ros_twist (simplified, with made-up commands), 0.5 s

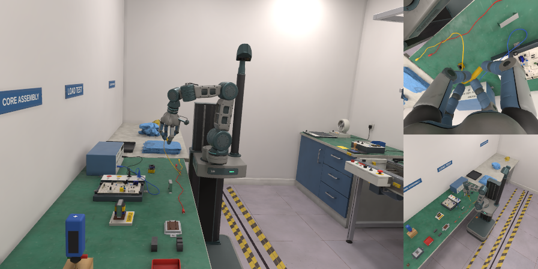R 149 -287 267, -28 -13 -95, 25 -97 6, 3, tips 0 -11 157, 43 0 158, 0 11 157, -32 0 157. Base. Camera 1808 -324 607, -97 14 -18, 13 99 6

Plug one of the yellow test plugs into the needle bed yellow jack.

twist: {linear: {x: -0.018, y: -0.257, z: -0.027}, angular: {x: -0.13, y: 0.40, z: 0.55}}
gripper: {position: 0.000}
thumb: {thumb_x: 0.000, thumb_y: 0.000, thumb_z: 0.000}
index: {index_x: 0.000, index_y: 0.000, index_z: 0.000}
middle: {middle_x: 0.000, middle_y: 0.000, middle_z: 0.000}
ring: {ring_x: 0.000, ring_y: 0.000, ring_z: 0.000}
cmd_vel: {linear: {x: 0.000, y: 0.000}, angular: {z: 0.000}}
